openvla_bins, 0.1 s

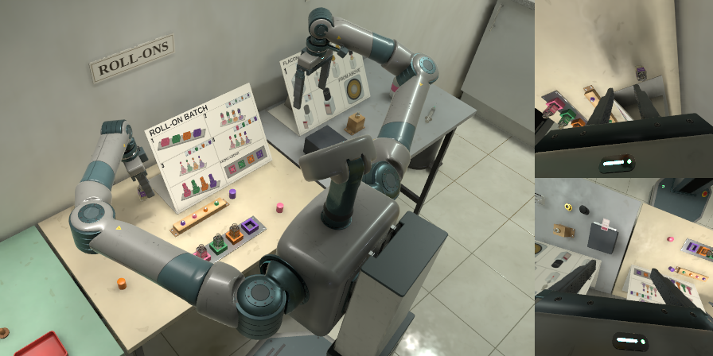R 139 -271 1678, -6 68 73, -63 54 -56, 128. L -382 30 1640, 15 60 78, -46 -66 60, 47. Base. Camera 2137, 6 -69 -72

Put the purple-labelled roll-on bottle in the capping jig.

128 128 128 128 128 128 255 123 126 135 128 128 128 98 128 128 128
